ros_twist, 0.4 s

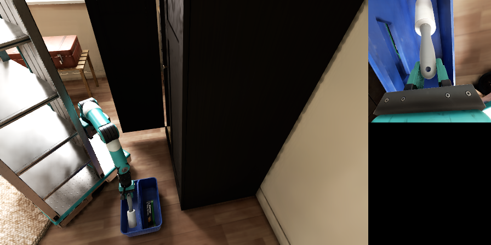R 51 -542 178, -17 -18 -97, -71 71 -1, 28. Camera -285 -1171 1452, 61 38 -69, 54 -84 2

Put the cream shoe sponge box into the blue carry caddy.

twist: {linear: {x: 0.002, y: 0.002, z: -0.031}, angular: {x: 0.00, y: 0.01, z: 0.00}}
gripper: {position: 0.019}
